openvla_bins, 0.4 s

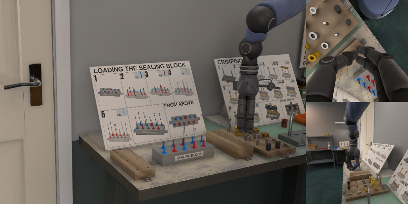R 312 83 1475, -2 99 16, -27 15 -95, 0, tips 0 -8 176, 15 7 178, -15 8 177. Base. Camera 559, 3 -96 -26

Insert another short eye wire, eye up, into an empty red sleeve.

128 106 123 128 128 128 0 128 130 127 128 126 127 128 126 128 128 128 128
